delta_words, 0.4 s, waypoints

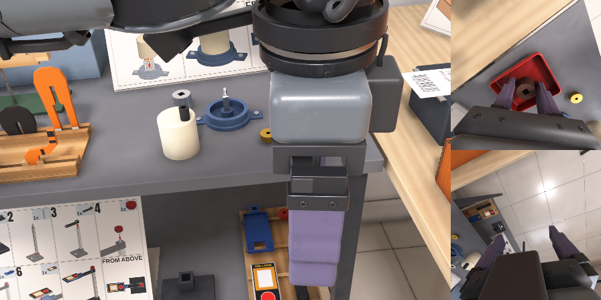R 42 230 227, 0 100 0, -12 0 -99, 94. L 120 384 643, 0 100 0, -67 0 -75, 44. Base. Camera 409, -5 60 80, 100 8 0

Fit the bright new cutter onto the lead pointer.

R right 0 L left 11 up 39 away 2 cw 2
